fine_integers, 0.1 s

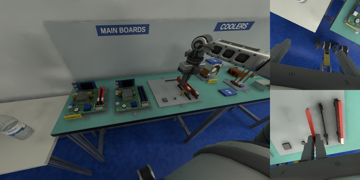R 390 -463 86, 0 0 -100, -23 -97 0, 6. L 403 330 234, 0 0 -100, 0 -100 0, 110. Base. Camera 116 -33 408, 68 -29 -68, -39 -92 0
38964,-46269,8613,31188,-3571,-4,556,40313,33005,23442,-31413,-5,1,11000,0,0,0

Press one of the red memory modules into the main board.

40437,-41570,9013,31199,-3563,-17,39,40331,33017,23427,-31416,-4,3,11000,-21,1,-3
